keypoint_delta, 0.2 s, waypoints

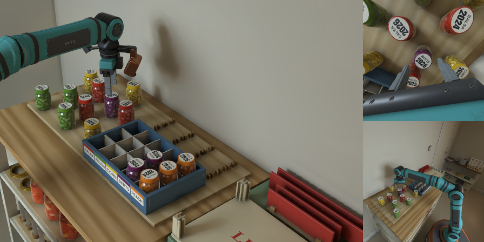R -229 814 1540, 0 100 0, 10 0 99, 68. Camera 946, 2 53 85, 100 -3 0

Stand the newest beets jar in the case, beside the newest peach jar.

R500511499
